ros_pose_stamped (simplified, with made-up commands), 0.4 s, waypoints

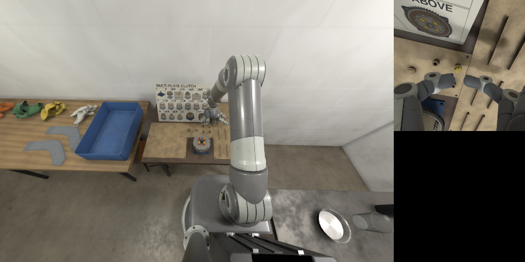R 618 68 52, 0 0 -100, 18 -98 0, 13, tips 0 -19 158, 30 125 157, 0 17 160, -30 124 158. Camera 10 158 873, 55 1 -84, 3 -100 0
pose: {position: {x: 0.6181, y: 0.0683, z: 0.0516}, orientation: {x: 0.996, y: 0.091, z: 0.002, w: 0.001}}
gripper: {position: 0.0135}
thumb: {thumb_x: 0.0000, thumb_y: -0.0194, thumb_z: 0.1580}
index: {index_x: 0.0303, index_y: 0.1246, index_z: 0.1571}
middle: {middle_x: 0.0000, middle_y: 0.0174, middle_z: 0.1599}
ring: {ring_x: -0.0303, ring_y: 0.1241, ring_z: 0.1575}

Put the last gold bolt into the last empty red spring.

pose: {position: {x: 0.6197, y: 0.0692, z: 0.0431}, orientation: {x: 0.969, y: 0.245, z: 0.002, w: 0.001}}
gripper: {position: 0.0143}
thumb: {thumb_x: 0.0000, thumb_y: -0.0202, thumb_z: 0.1581}
index: {index_x: 0.0303, index_y: 0.1242, index_z: 0.1577}
middle: {middle_x: 0.0000, middle_y: 0.0175, middle_z: 0.1599}
ring: {ring_x: -0.0303, ring_y: 0.1243, ring_z: 0.1564}
